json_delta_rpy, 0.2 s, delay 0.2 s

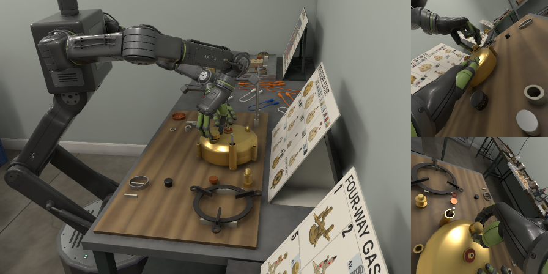R 501 -331 109, 0 0 -100, -82 -57 0, 27, tips 16 26 124, 24 68 125, 6 68 125, -10 43 56, -22 42 51. L 512 -156 27, 9 -40 -91, -16 90 -41, 30, tips 55 -104 74, 27 -144 96, 4 -154 101, -18 -145 97, -40 -123 85. Base. Camera 492 -1297 601, -2 89 -46, 100 -1 -5

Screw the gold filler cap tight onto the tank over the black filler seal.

{"right": {"position": {"x": 0.1, "y": 0.2, "z": 0.5}, "rotation": {"roll": 0.1, "pitch": 0.0, "yaw": 23.4}, "grip": 0.42, "thumb": {"thumb_x": -0.1, "thumb_y": -2.2, "thumb_z": 0.0}, "index": {"index_x": 0.0, "index_y": 3.3, "index_z": 0.1}, "middle": {"middle_x": -0.1, "middle_y": 2.7, "middle_z": -0.1}, "ring": {"ring_x": 0.2, "ring_y": -0.6, "ring_z": 6.1}, "little": {"little_x": 0.3, "little_y": -1.2, "little_z": 4.3}}, "left": {"grip": 0.16, "ring": {"ring_x": -0.2, "ring_y": 1.0, "ring_z": 1.7}}}
